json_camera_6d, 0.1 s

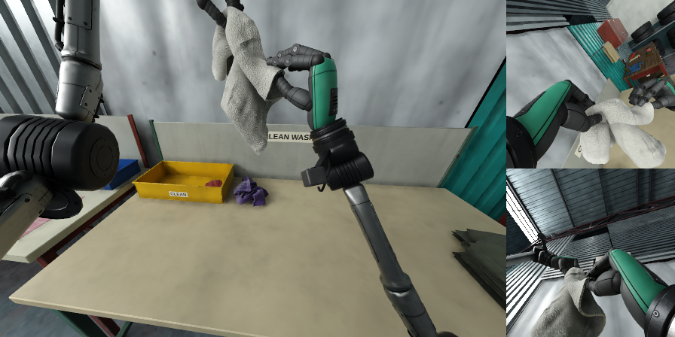R 36 -178 294, -72 -57 40, 25 -74 -63, 0, tips 13 39 125, 19 51 126, 4 49 126, -13 47 122, -28 49 109. L -37 -283 322, 53 63 56, -77 64 1, 4, tips 22 -31 125, 24 -52 126, 4 -48 126, -13 -47 122, -28 -88 110. Base. Head 6 24. Camera 1391, -1 -88 -47
{"right": {"position": [0.036, -0.178, 0.294], "rotation": [-0.653, 0.352, -0.671, 0.247, -0.739, -0.627], "gripper": 0.000, "thumb": [0.013, 0.039, 0.125], "index": [0.019, 0.051, 0.126], "middle": [0.004, 0.049, 0.126], "ring": [-0.013, 0.047, 0.122], "little": [-0.028, 0.049, 0.109]}, "left": {"position": [-0.037, -0.283, 0.322], "rotation": [0.355, 0.437, -0.827, -0.770, 0.638, 0.007], "gripper": 0.004, "thumb": [0.022, -0.031, 0.125], "index": [0.024, -0.052, 0.126], "middle": [0.004, -0.048, 0.126], "ring": [-0.013, -0.047, 0.122], "little": [-0.028, -0.088, 0.110]}, "base": [0.000, 0.000, 0.000], "head": [0.098, 0.421]}

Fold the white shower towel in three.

{"right": {"position": [0.044, -0.185, 0.293], "rotation": [-0.653, 0.355, -0.669, 0.163, -0.797, -0.582], "gripper": 0.000, "thumb": [0.018, 0.063, 0.115], "index": [0.019, 0.037, 0.120], "middle": [0.005, 0.043, 0.123], "ring": [-0.013, 0.048, 0.122], "little": [-0.028, 0.049, 0.109]}, "left": {"position": [-0.037, -0.281, 0.327], "rotation": [0.355, 0.433, -0.829, -0.750, 0.661, 0.025], "gripper": 0.000, "thumb": [0.019, -0.060, 0.113], "index": [0.019, -0.033, 0.119], "middle": [0.005, -0.040, 0.121], "ring": [-0.013, -0.048, 0.122], "little": [-0.028, -0.089, 0.110]}, "base": [0.000, 0.000, 0.000], "head": [0.098, 0.422]}
